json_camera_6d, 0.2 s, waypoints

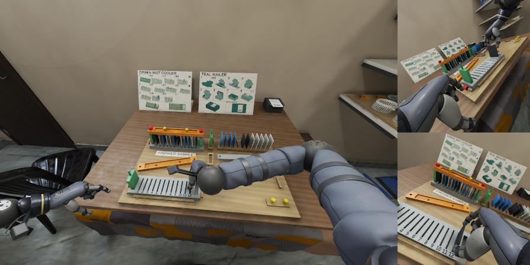R -33 188 581, -30 70 65, 9 -65 75, 33, tips 16 14 124, 15 80 126, 7 45 63, -10 43 56, -22 41 51. L -379 259 546, 42 61 67, -52 77 -38, 47, tips 15 -4 124, 15 -88 126, 6 -43 74, -10 -40 66, -22 -39 59. Base. Head -10 41. Camera 1437, 0 -75 -66
{"right": {"position": [-0.033, 0.188, 0.581], "rotation": [-0.949, -0.284, -0.139, 0.087, -0.655, 0.751], "gripper": 0.033, "thumb": [0.016, 0.014, 0.124], "index": [0.015, 0.080, 0.126], "middle": [0.007, 0.045, 0.063], "ring": [-0.010, 0.043, 0.056], "little": [-0.022, 0.041, 0.051]}, "left": {"position": [-0.379, 0.259, 0.546], "rotation": [0.747, 0.187, -0.638, -0.518, 0.766, -0.381], "gripper": 0.047, "thumb": [0.015, -0.004, 0.124], "index": [0.015, -0.088, 0.126], "middle": [0.006, -0.043, 0.074], "ring": [-0.010, -0.040, 0.066], "little": [-0.022, -0.039, 0.059]}, "base": [0.000, 0.000, 0.000], "head": [-0.178, 0.721]}

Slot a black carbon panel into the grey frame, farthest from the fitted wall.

{"right": {"position": [-0.033, 0.192, 0.585], "rotation": [-0.951, -0.279, -0.133, 0.087, -0.655, 0.750], "gripper": 0.018, "thumb": [0.017, 0.026, 0.123], "index": [0.016, 0.068, 0.124], "middle": [0.006, 0.044, 0.063], "ring": [-0.010, 0.042, 0.056], "little": [-0.021, 0.041, 0.051]}, "left": {"position": [-0.379, 0.259, 0.546], "rotation": [0.748, 0.184, -0.638, -0.515, 0.767, -0.384], "gripper": 0.047, "thumb": [0.015, -0.004, 0.124], "index": [0.015, -0.089, 0.125], "middle": [0.006, -0.044, 0.073], "ring": [-0.010, -0.040, 0.066], "little": [-0.021, -0.039, 0.059]}, "base": [0.001, 0.000, 0.001], "head": [-0.170, 0.721]}
